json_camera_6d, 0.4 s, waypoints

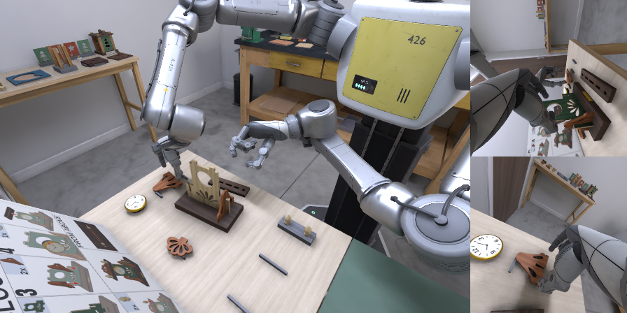R -203 43 745, -3 82 57, -66 -45 61, 44, tips 12 9 132, 16 92 134, 7 47 80, -11 44 71. L 14 12 636, -61 78 -13, 75 52 -41, 19, tips 16 -26 122, 17 -76 123, 7 -47 80, -11 -43 71. Base. Camera 539, -2 -79 -61
{"right": {"position": [-0.203, 0.043, 0.745], "rotation": [-0.755, 0.357, -0.550, -0.655, -0.450, 0.607], "gripper": 0.044, "thumb": [0.012, 0.009, 0.132], "index": [0.016, 0.092, 0.134], "middle": [0.007, 0.047, 0.080], "ring": [-0.011, 0.044, 0.071]}, "left": {"position": [0.014, 0.012, 0.636], "rotation": [0.254, 0.348, 0.902, 0.752, 0.515, -0.411], "gripper": 0.019, "thumb": [0.016, -0.026, 0.122], "index": [0.017, -0.076, 0.123], "middle": [0.007, -0.047, 0.080], "ring": [-0.011, -0.043, 0.071]}, "base": [0.000, 0.000, 0.000]}

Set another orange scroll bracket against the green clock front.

{"right": {"position": [-0.203, 0.066, 0.762], "rotation": [-0.749, 0.355, -0.559, -0.662, -0.442, 0.606], "gripper": 0.043, "thumb": [0.012, 0.009, 0.132], "index": [0.016, 0.092, 0.134], "middle": [0.007, 0.047, 0.080], "ring": [-0.011, 0.043, 0.072]}, "left": {"position": [0.015, 0.013, 0.636], "rotation": [0.254, 0.348, 0.902, 0.752, 0.515, -0.411], "gripper": 0.019, "thumb": [0.016, -0.026, 0.122], "index": [0.017, -0.075, 0.123], "middle": [0.007, -0.047, 0.080], "ring": [-0.011, -0.043, 0.071]}, "base": [0.000, 0.000, 0.000]}
